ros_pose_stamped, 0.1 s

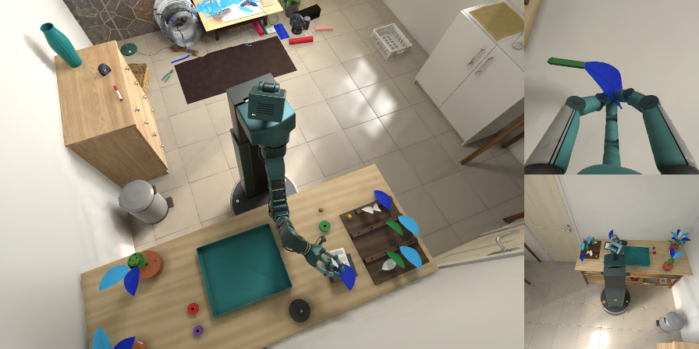R 656 18 264, 88 48 5, 8 -23 97, 1, tips 0 -7 152, 11 6 153, -7 4 152. Base. Camera 614 -299 1478, -37 17 -92, 43 90 -1
pose: {position: {x: 0.6564, y: 0.0181, z: 0.2642}, orientation: {x: 0.421, y: 0.548, z: 0.662, w: 0.291}}
gripper: {position: 0.0014}
thumb: {thumb_x: 0.0000, thumb_y: -0.0069, thumb_z: 0.1515}
index: {index_x: 0.0106, index_y: 0.0061, index_z: 0.1527}
middle: {middle_x: -0.0068, middle_y: 0.0039, middle_z: 0.1522}
base: {forward: 0.0000, left: 0.0000, turn_left: 0.000}

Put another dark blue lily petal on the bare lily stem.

pose: {position: {x: 0.6477, y: -0.0411, z: 0.2844}, orientation: {x: 0.427, y: 0.534, z: 0.651, w: 0.331}}
gripper: {position: 0.0000}
thumb: {thumb_x: 0.0000, thumb_y: -0.0010, thumb_z: 0.1487}
index: {index_x: -0.0004, index_y: -0.0005, index_z: 0.1465}
middle: {middle_x: 0.0035, middle_y: -0.0027, middle_z: 0.1459}
base: {forward: 0.0001, left: 0.0000, turn_left: 0.000}
